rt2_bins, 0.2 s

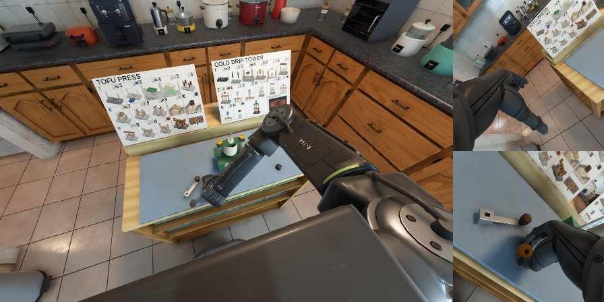R 397 -21 804, 0 0 -100, 100 2 0, 25, tips 13 19 105, 20 57 105, 5 57 105, -8 36 47, -18 35 43. L 325 489 1186, 0 0 -100, -100 0 0, 81, tips 13 10 103, 18 -89 104, 3 -89 105, -11 -90 102, -24 -88 86. Base. Head -17 54. Camera 121 -19 1464, 56 -17 -81, -29 -96 0

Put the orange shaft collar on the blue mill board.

0 128 128 128 128 128 128 180 128 118 130 129 133 129 128 134 129 128 128 128 128 128 128 128 128 128 128 128 128 0 128 128 128 128 128 128 128 128 128 128 128 128 128 128 128 128 128 128 128 128
